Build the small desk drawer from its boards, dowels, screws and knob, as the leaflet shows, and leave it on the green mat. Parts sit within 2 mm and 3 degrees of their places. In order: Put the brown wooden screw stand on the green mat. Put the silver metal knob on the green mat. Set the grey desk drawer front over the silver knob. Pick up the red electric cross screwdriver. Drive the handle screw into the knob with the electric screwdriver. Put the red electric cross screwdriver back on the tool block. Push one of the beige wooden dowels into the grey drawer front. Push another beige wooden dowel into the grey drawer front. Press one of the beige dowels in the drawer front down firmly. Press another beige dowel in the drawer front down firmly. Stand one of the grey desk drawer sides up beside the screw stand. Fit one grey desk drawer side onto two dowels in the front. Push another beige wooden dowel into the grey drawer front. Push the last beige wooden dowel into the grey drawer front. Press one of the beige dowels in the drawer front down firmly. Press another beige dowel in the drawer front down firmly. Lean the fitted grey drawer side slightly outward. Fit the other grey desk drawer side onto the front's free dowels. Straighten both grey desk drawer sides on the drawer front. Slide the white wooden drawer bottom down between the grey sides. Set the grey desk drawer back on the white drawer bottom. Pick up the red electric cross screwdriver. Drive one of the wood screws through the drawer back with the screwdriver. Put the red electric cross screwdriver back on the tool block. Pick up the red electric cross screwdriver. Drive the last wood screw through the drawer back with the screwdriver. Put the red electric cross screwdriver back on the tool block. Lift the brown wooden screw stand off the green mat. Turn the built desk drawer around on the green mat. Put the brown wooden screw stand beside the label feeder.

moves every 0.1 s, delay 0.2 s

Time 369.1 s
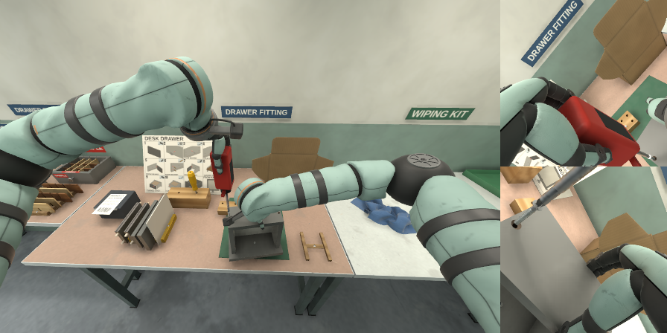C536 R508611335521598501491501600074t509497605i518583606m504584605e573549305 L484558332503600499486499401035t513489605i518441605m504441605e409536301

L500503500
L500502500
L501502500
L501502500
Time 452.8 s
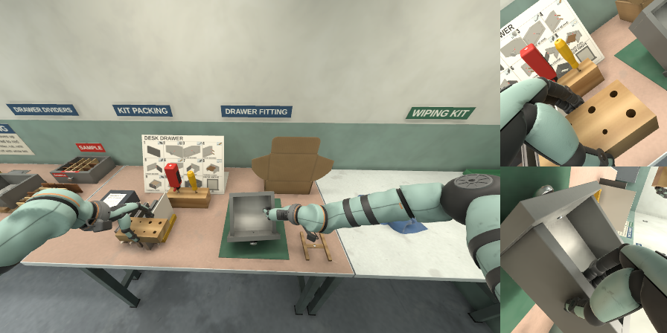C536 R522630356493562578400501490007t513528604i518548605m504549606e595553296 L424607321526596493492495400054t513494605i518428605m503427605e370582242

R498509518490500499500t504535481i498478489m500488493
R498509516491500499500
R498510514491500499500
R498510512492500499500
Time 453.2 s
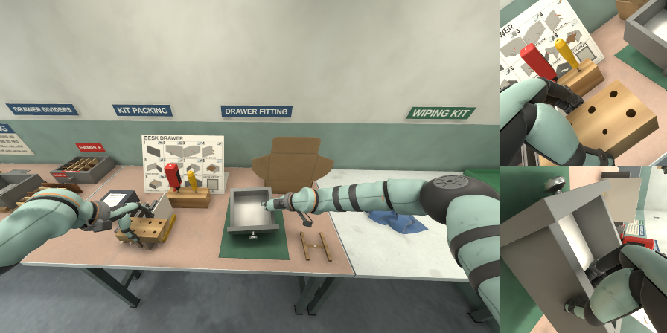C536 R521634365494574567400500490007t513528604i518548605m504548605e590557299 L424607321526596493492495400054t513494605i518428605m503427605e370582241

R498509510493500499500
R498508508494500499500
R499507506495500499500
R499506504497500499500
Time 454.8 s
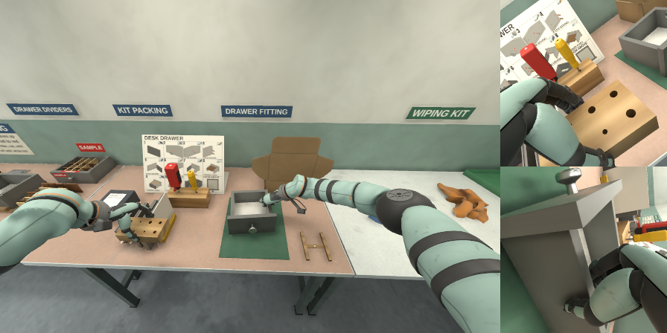C536 R520643374495588547400499490007t514528604i518548605m503548605e577568302 L424607321526596493492495400054t513494605i518428605m503427605e370582241

hold
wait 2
R501500499t501519493i499489496m501494497
R500501499502500499500t500499500i500499500m500499500
R500502499i500501500m500501500
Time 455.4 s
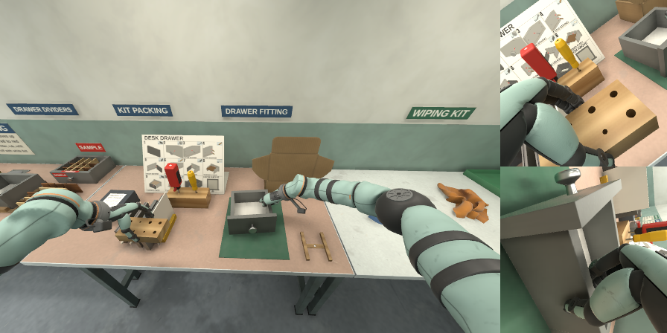C536 R520643373495588546401499490007t514528604i518548605m503548605e577568302 L424607321526596493492495400054t513494605i518428605m503427605e370582241

Rt500499500i500502500m500502500
R501501500t500499500i500502500m500503500
Rt500498500i500503500m500503500
Rt500493500i500508500m500508500
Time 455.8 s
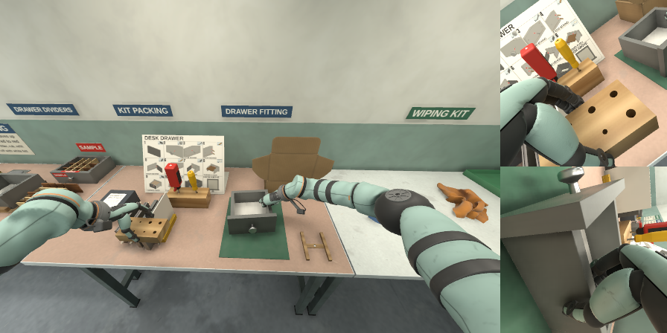C536 R520644374496588548400501490012t513525605i518550605m503550605e577568302 L424607321526596493492495400054t513494605i518428605m503427605e370582242

R501498498501500500500t500489500i500513500m500513500
Rt500490500i500512500m500512500
hold
hold
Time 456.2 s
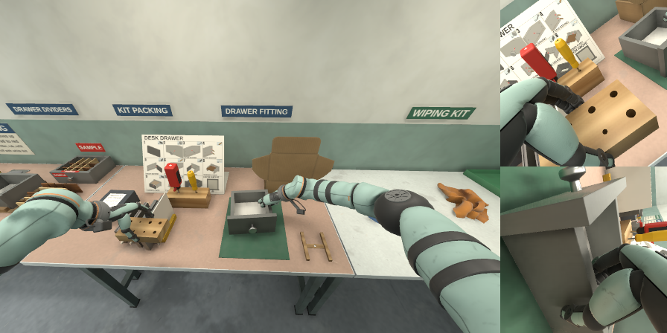C536 R520644374496587548400501490026t513519605i518558605m503558605e577568302 L424607321526596493492495400054t513494605i518428605m503427605e370582241

Ri499501500
hold
hold
hold
hold
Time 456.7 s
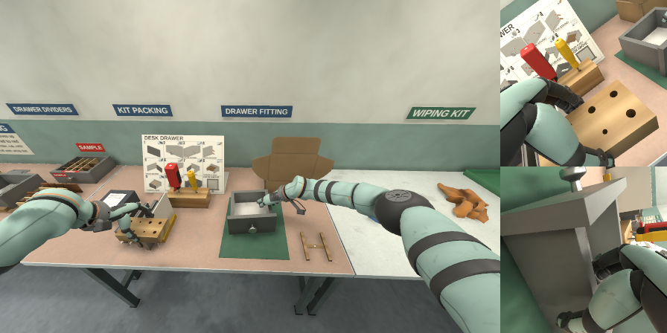C536 R520644374496587548401501490040t513513605i517565605m503565605e577568302 L424607321526596493492495400054t513494605i518428605m503427605e370582241

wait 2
R501493496
R501484491
R504473484 Li499530493m502517497
R507465477
R511463472
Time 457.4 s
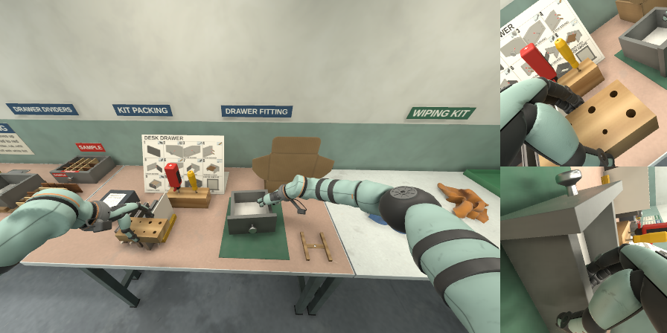C536 R520641372496587549400501490040t513513605i517565605m503565605e579565302 L424607321526596493492495400054t513494605i518428605m503427605e370582241

R517465470
R521467469
R523469469
R524469469
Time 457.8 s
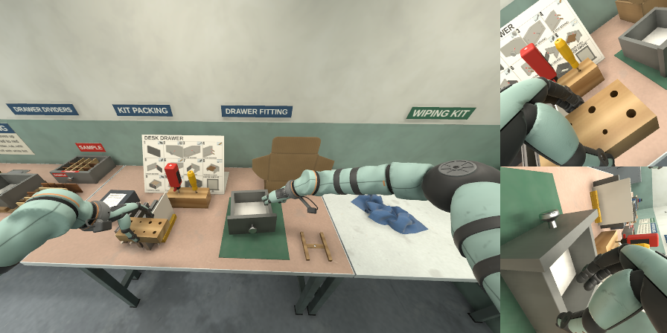C536 R525626361496587549400501490040t513513605i517565605m503565605e590547299 L424607321526596493492495400054t513494605i518428605m505427605e370582241

R524470469499500500500
R522472470
R520474474
R517479479
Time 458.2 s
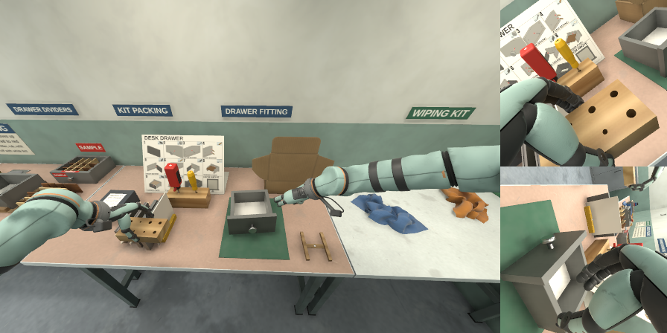C536 R535613348496587549400500491040t513513605i517565605m503565605e602532289 L424607321526596493492495400054t513494605i518428605m505427605e370582241

R512484484
R507490490
R503495496
hold
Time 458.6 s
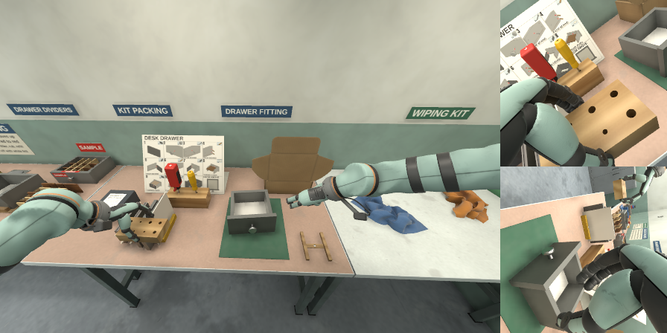C536 R541604339496587549400500491040t513513605i517565605m503565605e609524279 L424607321526596493492495400054t513494605i518428605m505427605e370582242

R501499499
hold
L497498500500498500500
L490499502500494500500
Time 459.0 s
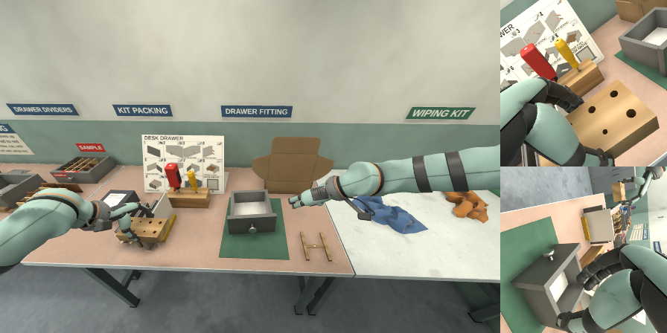C536 R542603338496587548400501490040t513513605i517565605m503565605e609523278 L424607321526596493492495400054t513494605i518428605m505427605e370582241

L482500505500490500500t505456487m499516497
L474500508500486500500
L471500509501483501500
L470500509501483501500e500501496
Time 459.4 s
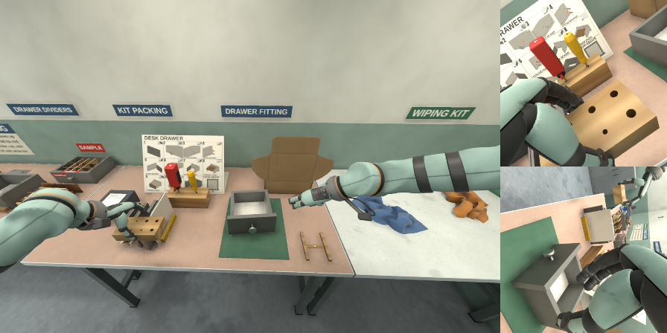C536 R542603338496587548400501490040t513513605i517565605m503565605e609523278 L420607323527596495501494400054t513494605i518428605m504427605e369582240

L470500509500483500500e500502498
L471500509500483500500e500499501
L471500509500483501500e500498502
L470499509500483501500
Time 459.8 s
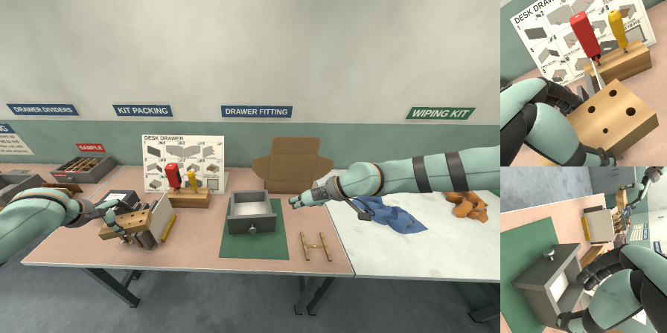C536 R542603338496587548400501490040t513513605i517565605m503565605e609523278 L406608327527596502526495404054t514494605i517428605m503428605e369582238

L470500509500483501500
L471500509500483501500
L472500509500483500500t502456486m501516497
L471500509501483500500
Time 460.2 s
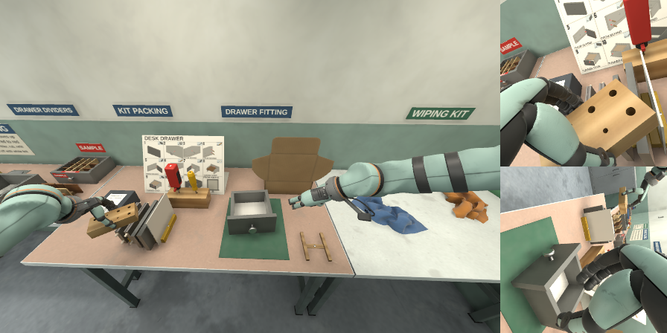C536 R542604338496587548400501490040t513513605i517565605m503565605e609523278 L393610332525596508550494414054t514494605i517428605m503428605e369581239

L471499509501483501500
L471500509500483501500
L471500509500483501500
L471499509500483501500
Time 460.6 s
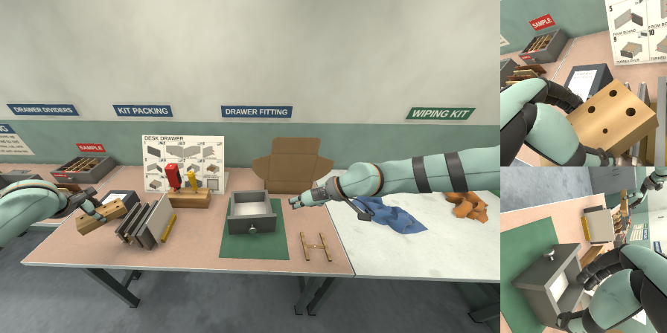C536 R542604338496587548400501490040t513513605i517565605m503565605e609523278 L379610337523596515570494429054t514494605i517428605m504428605e369580242

L472499509500483500500e505505518
L472500509500483500500e505504518
L472500510500483501500e506503519
L471499510500483501500e507502521
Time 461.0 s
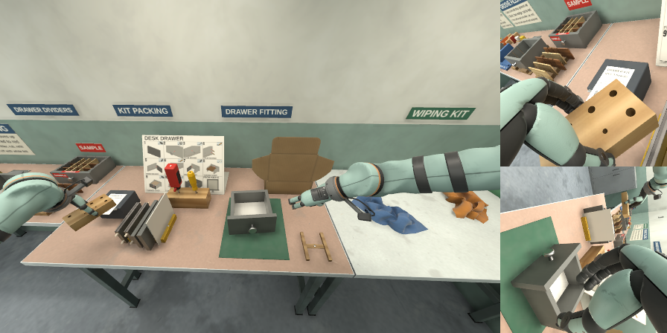C536 R542604338496587548400501490040t513513605i517565605m503565605e609523278 L366611342518596519586494450054t514494605i517428605m504428605e370580248

L471499509500483501500
L472500509501483501500
L475499509501484501500
L480499507500487501500
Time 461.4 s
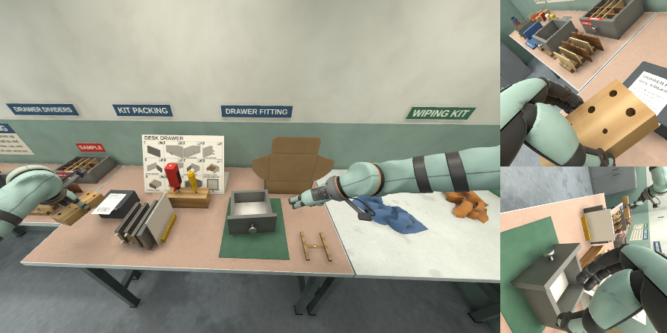C536 R542603338496587548400501490040t513513605i517565605m503565605e610523278 L352612347512597523596494474054t513494605i517428605m504428605e373580256

L488498504500492501500
L496498501
L500497499t502456487
hold
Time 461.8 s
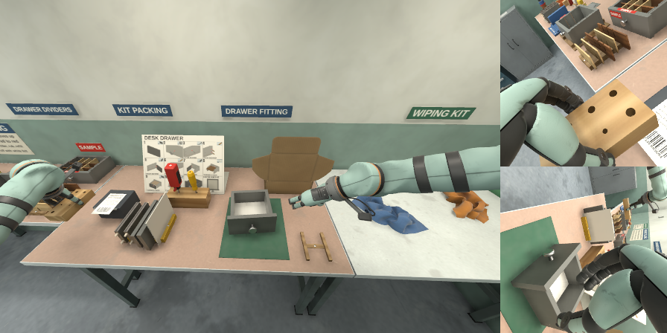C536 R542603338496587548400501490040t513513605i517565605m503565605e610523278 L343613350507597525600494493054t513494605i517428605m504428605e376580263

hold
hold
hold
L503497499
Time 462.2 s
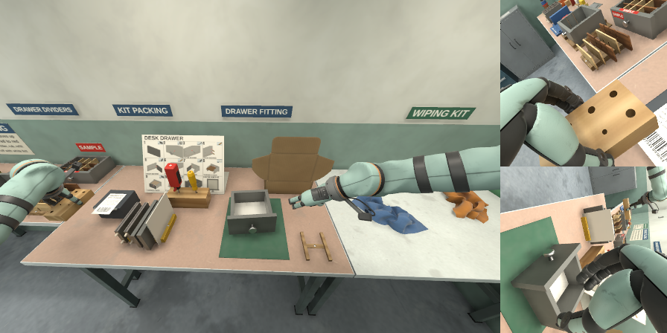C536 R542603338496587548400501490040t513513605i517565605m503565605e610523278 L342613350507597525600495493054t512494605i517428605m504428606e376580264

L503497499
hold
hold
B502504500
B507515500
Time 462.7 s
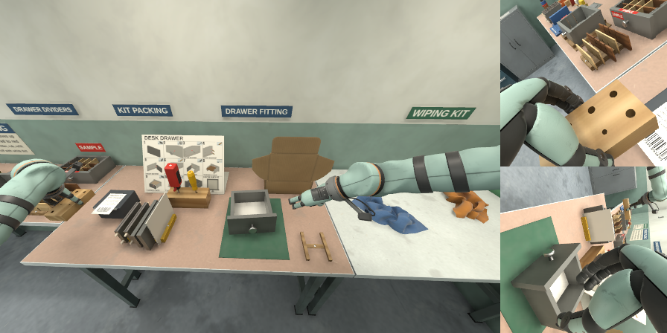C536 R542603338496587548400501490040t513513605i517565605m503565605e610523278 L343613350507597525600495493054t512494605i517428605m504428606e376580264

B513529500
B518539500
B520544499
B519542499
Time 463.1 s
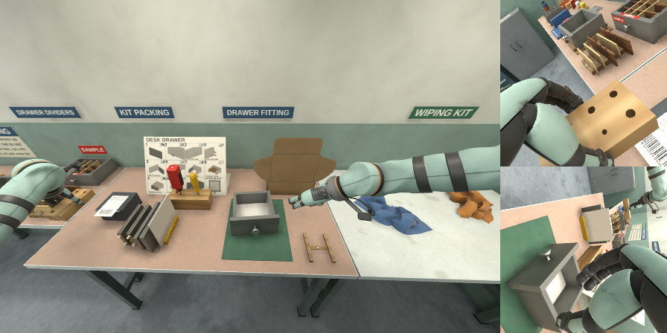C536 R541604339495587549400500490040t513513605i517565605m503565605e606523280 L342611351506596526600496493054t512494605i517428605m504428606e373580266

B515534500
B509520500
hold
hold
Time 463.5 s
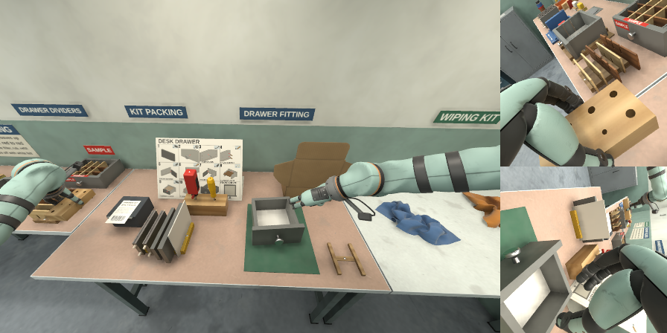C537 R543603337497588548400501490040t513513605i517565605m503565605e613523276 L344614350508597525600494493054t512494605i517428605m504428606e380580262

hold
hold
hold
hold
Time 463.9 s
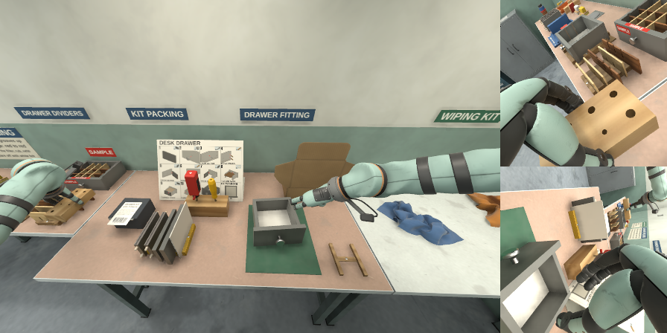C536 R543603338495587549400500491040t513513605i517565605m503565605e609523278 L343611350506596526600496493054t512494605i517428605m504428606e375580264

hold
hold
hold
hold
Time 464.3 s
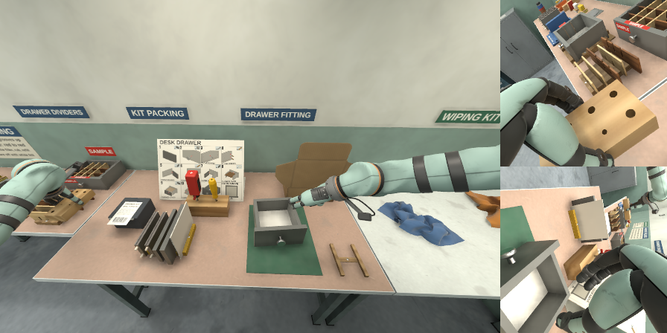C536 R543603338496588548400501490040t513513605i517565605m503565605e610523277 L343613350507597525600494493054t512494605i517428605m504428606e377580263

L500509499
L500523499
L500534499499500501500
L500541498
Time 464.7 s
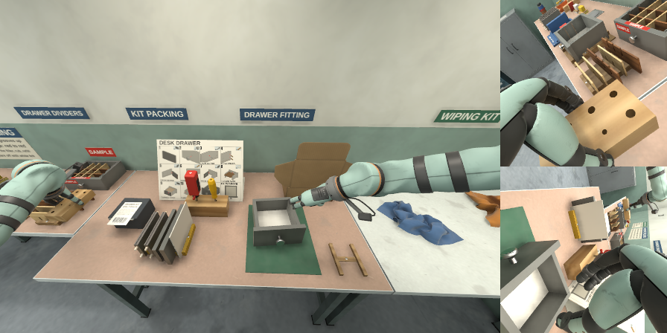C536 R542603338496587548400500490040t513513605i517565605m503565605e609523278 L343614351507597525600495493054t512494605i517428605m504428606e376581264

L501545497
L501544497500499500500
L501540498499499501500
L501535499
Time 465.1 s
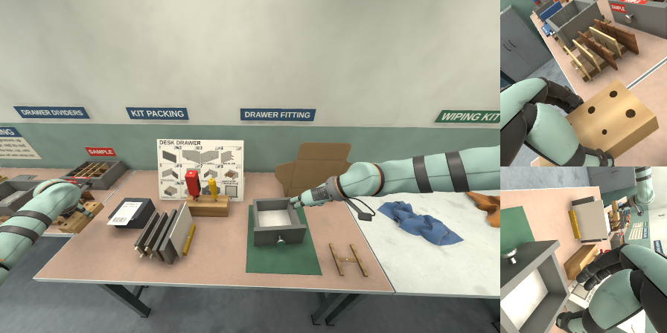C536 R542603338496587548400501490040t513513605i517565605m503565605e610523278 L343633350506597524600495493054t512494605i517428605m504428606e380588264

L501525499
L501516498
L501507498
hold
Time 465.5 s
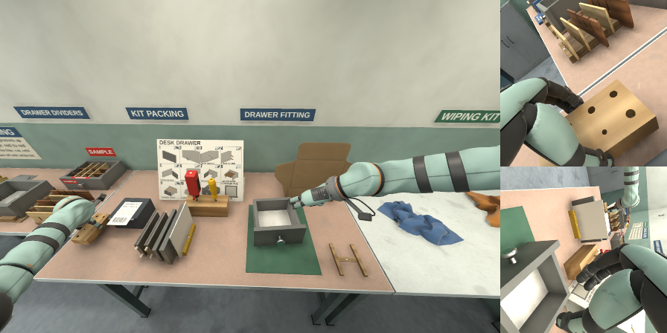C536 R542603338496587548400501490040t513513605i517565605m503565605e610523278 L343649350505597523600496494054t512494605i517428605m504427606e384593267

L501497499
hold
hold
L501499499
L500501500t505456487m500516497
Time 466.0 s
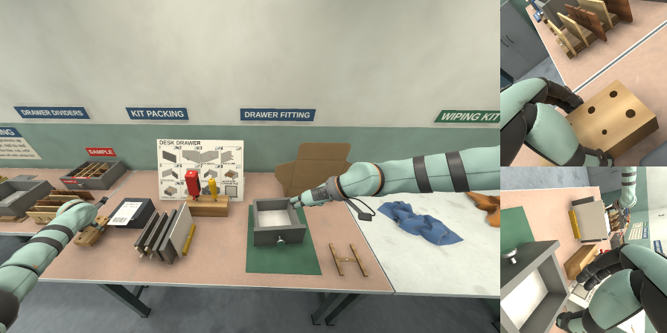C536 R542603338496587548400501490040t513513605i517565605m503565605e610523278 L343652350505597523600496494054t512494605i517428605m504427606e385594267

L500502500
L501502499
L501500499
hold
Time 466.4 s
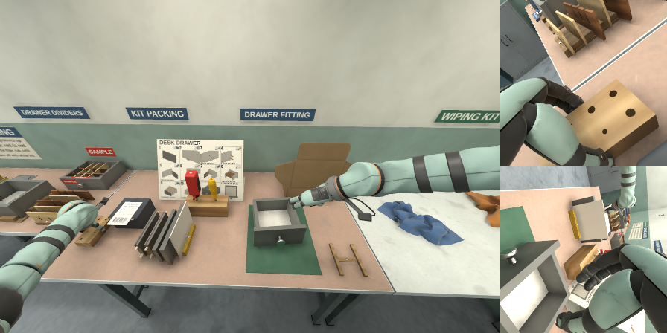C536 R542603338496587548400501490040t513513605i517565605m503565605e610523278 L342653350505597523600496494054t513494605i517428605m503428606e386594268

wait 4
L500497498
hold
Lt502456487
hold
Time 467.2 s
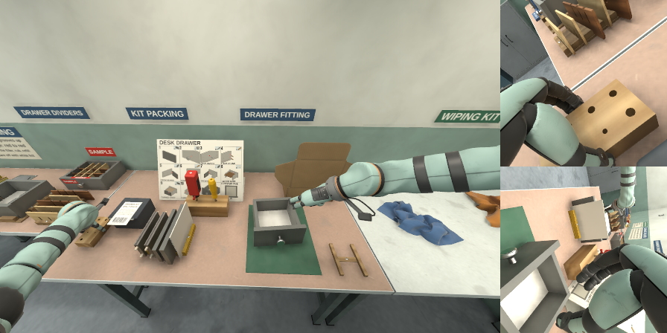C536 R542603338496587548400501490040t513513605i517565605m503565605e610523278 L342654350505597523600496494054t513494605i517428605m503428606e386594268

hold
L501498499t501476497i500516499m500508499
Lt501500500i500500501m500501500
Lt501501500i500499500m500499500
Lt501501500i500499500m500499500
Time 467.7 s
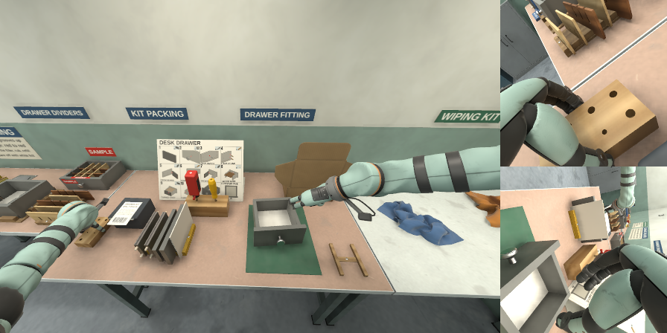C536 R542603338496587548400501490040t513513605i517565605m503565605e610523278 L342654350505597523600496494054t512494605i517428605m503427606e386594268

Lt501501500i500498500m500498500
Lt500501500i500498500m500497500
Lt500508499i500492500m500492500
Lt500509500i500490500m500490500
Lt500505500i500493500m500493500
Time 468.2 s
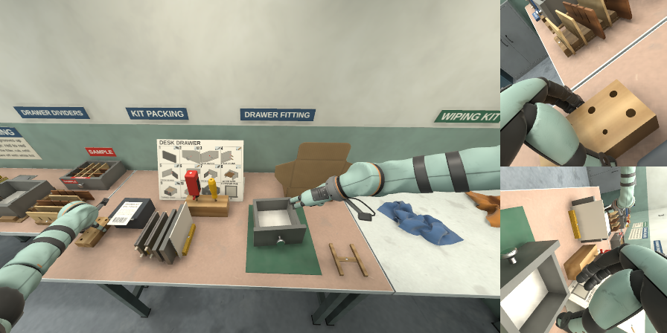C536 R542603338496587548400501490040t513513605i517565605m503565605e609523278 L342654350505597523600496494061t513498605i517425606m503425606e386594268

Li500500499m500499499
Lt500498500i500503500m500502500
hold
L501492499
